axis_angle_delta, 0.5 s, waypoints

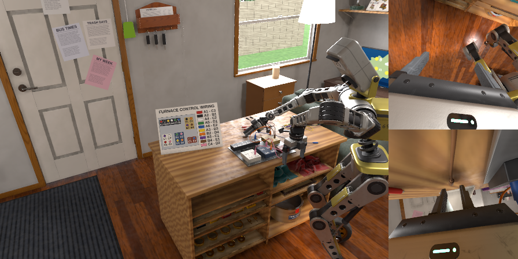R 631 -295 32, 75 34 -57, -41 91 1, 31. L 331 190 169, 0 0 -100, -72 -70 0, 110. Base. Camera 426 1515 990, 28 -85 -45, -96 -28 -5

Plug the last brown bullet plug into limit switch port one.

right position: 0.0 -0.1 -1.6; rotation: -0.48 -0.64 -0.60 0.3
base: 0.0 0.0 0.0
